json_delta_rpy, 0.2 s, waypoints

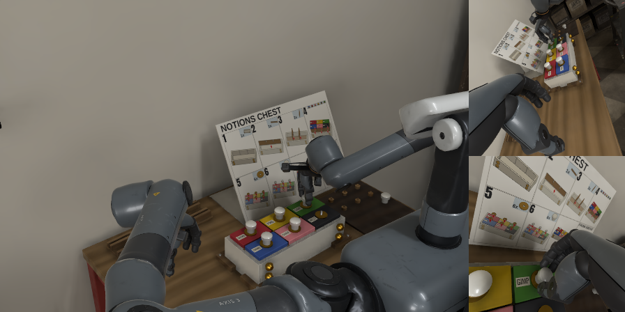R 570 -185 119, 0 0 -100, 85 -53 0, 23, tips 12 26 124, 25 64 125, 6 67 125, -14 43 57. L 438 260 210, 1 0 -100, -52 85 0, 66, tips 17 -6 124, 27 -88 125, 6 -88 125, -13 -40 67. Base. Camera -334 623 936, 73 -47 -50, -54 -84 0

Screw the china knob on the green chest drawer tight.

{"right": {"position": {"x": 0.6, "y": 1.4, "z": -0.6}, "rotation": {"roll": -0.1, "pitch": 0.0, "yaw": 2.6}, "grip": 0.30, "thumb": {"thumb_x": 0.0, "thumb_y": -4.0, "thumb_z": -1.0}, "index": {"index_x": 0.0, "index_y": 4.0, "index_z": 0.0}, "middle": {"middle_x": 0.0, "middle_y": 5.0, "middle_z": 0.0}, "ring": {"ring_x": 0.2, "ring_y": -0.7, "ring_z": -0.4}}, "left": {"position": {"x": 0.5, "y": 0.0, "z": -0.4}, "grip": 0.69, "thumb": {"thumb_x": 0.2, "thumb_y": -0.1, "thumb_z": 0.0}, "index": {"index_x": 0.5, "index_y": -0.7, "index_z": 0.0}, "ring": {"ring_x": -0.1, "ring_y": 0.0, "ring_z": 0.1}}}
